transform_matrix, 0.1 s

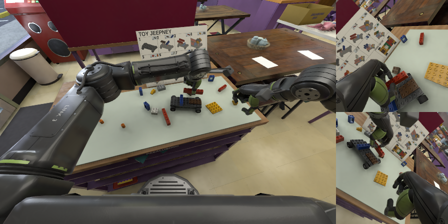R 402 -301 113, -1 -1 -100, 97 26 -1, 19, tips 17 24 106, 17 71 108, 6 44 74, -10 40 66, -21 39 60. L 521 -127 96, -1 0 -100, -99 15 1, 4, tips 18 -33 106, 18 -59 107, 6 -45 63, -10 -42 56, -22 -42 51. Base. Head 0 52. Camera 97 -3 473, 61 0 -79, 0 -100 0
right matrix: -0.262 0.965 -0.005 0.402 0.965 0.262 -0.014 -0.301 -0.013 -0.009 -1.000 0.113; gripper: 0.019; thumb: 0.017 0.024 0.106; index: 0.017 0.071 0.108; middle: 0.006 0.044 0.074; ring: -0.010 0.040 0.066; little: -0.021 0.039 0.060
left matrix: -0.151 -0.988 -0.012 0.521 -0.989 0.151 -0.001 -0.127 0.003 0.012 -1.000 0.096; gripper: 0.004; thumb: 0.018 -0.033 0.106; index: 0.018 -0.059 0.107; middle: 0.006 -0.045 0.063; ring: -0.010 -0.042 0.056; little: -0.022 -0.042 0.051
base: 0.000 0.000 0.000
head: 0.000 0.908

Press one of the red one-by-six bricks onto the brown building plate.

right matrix: -0.262 0.965 -0.005 0.402 0.965 0.262 -0.015 -0.301 -0.013 -0.009 -1.000 0.113; gripper: 0.018; thumb: 0.017 0.024 0.107; index: 0.017 0.070 0.108; ring: -0.010 0.040 0.065; little: -0.021 0.039 0.059
left matrix: -0.108 -0.994 -0.014 0.523 -0.994 0.108 0.000 -0.129 0.001 0.013 -1.000 0.083; gripper: 0.000; thumb: 0.018 -0.039 0.104; index: 0.020 -0.053 0.104; middle: 0.006 -0.044 0.064; ring: -0.010 -0.042 0.057; little: -0.021 -0.042 0.051
